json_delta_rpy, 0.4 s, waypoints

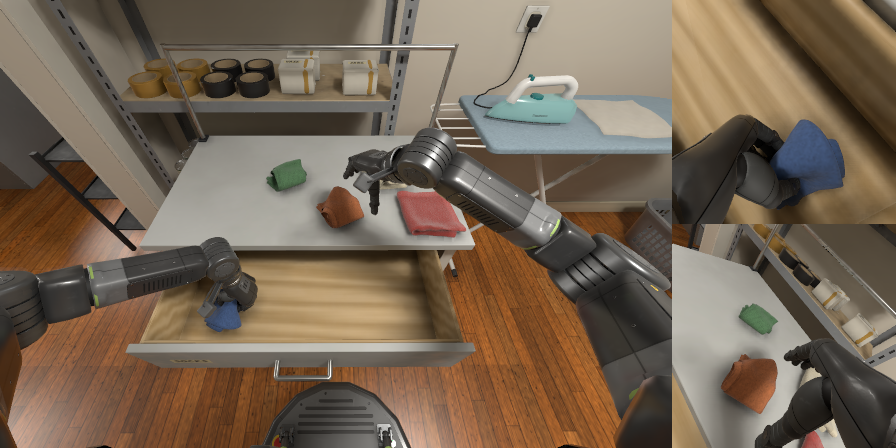R 536 -58 960, 15 9 -98, 85 49 18, 96, tips 16 -12 123, 21 104 125, 4 106 125, -13 107 121, -28 104 103. L 376 291 683, 3 62 -79, 4 79 62, 18, tips 15 -25 125, 21 -59 126, 4 -58 125, -13 -53 121, -28 -54 109. Base. Head 0 49. Camera 87 1 1386, 63 0 -77, 0 -100 0

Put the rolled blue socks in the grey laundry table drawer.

{"right": {"position": {"x": 0.1, "y": -0.1, "z": -0.1}, "thumb": {"thumb_x": -0.1, "thumb_y": -0.2, "thumb_z": 0.4}, "index": {"index_x": 0.0, "index_y": 1.6, "index_z": -0.2}, "middle": {"middle_x": 0.1, "middle_y": 0.2, "middle_z": 0.0}, "ring": {"ring_x": 0.1, "ring_y": 0.0, "ring_z": 0.0}, "little": {"little_x": -0.1, "little_y": 0.6, "little_z": -0.3}}, "left": {"position": {"x": -0.3, "y": 5.0, "z": -0.2}, "grip": 0.02, "thumb": {"thumb_x": 0.1, "thumb_y": -5.1, "thumb_z": -0.5}, "index": {"index_x": 0.0, "index_y": 3.0, "index_z": -1.0}, "middle": {"middle_x": -0.1, "middle_y": 2.5, "middle_z": -0.6}, "ring": {"ring_x": 0.0, "ring_y": 2.5, "ring_z": 0.0}, "little": {"little_x": 0.0, "little_y": 2.5, "little_z": 0.0}}, "base": {"forward": 0.1, "left": 0.0, "turn_left": 0.0}}
